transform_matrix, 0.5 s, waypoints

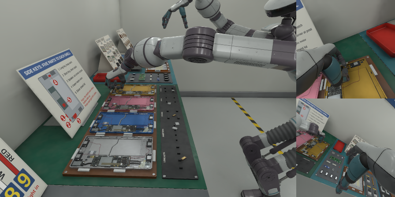R 648 -418 360, 0 0 -100, 100 0 0, 119, tips 21 -14 152, 30 130 154, 6 130 155. L 1009 -129 5, 5 -18 -98, -98 -18 -2, 1, tips 24 -42 134, 27 -72 135, 9 -54 82. Base. Camera 693 969 444, 9 -91 -41, -100 -10 -1
right matrix: 0.000 1.000 -0.001 0.648 1.000 0.000 0.000 -0.418 0.000 -0.001 -1.000 0.360; gripper: 0.119; thumb: 0.021 -0.014 0.152; index: 0.030 0.130 0.154; middle: 0.006 0.130 0.155
left matrix: 0.179 -0.983 0.049 1.009 -0.967 -0.185 -0.176 -0.129 0.182 -0.016 -0.983 0.005; gripper: 0.001; thumb: 0.024 -0.042 0.134; index: 0.027 -0.072 0.135; middle: 0.009 -0.054 0.082
base: 0.000 0.000 0.000

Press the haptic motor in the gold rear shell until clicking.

left matrix: 0.180 -0.979 0.096 1.009 -0.974 -0.191 -0.120 -0.129 0.136 -0.072 -0.988 0.008; gripper: 0.005; thumb: 0.024 -0.041 0.134; index: 0.027 -0.077 0.136; middle: 0.009 -0.054 0.081
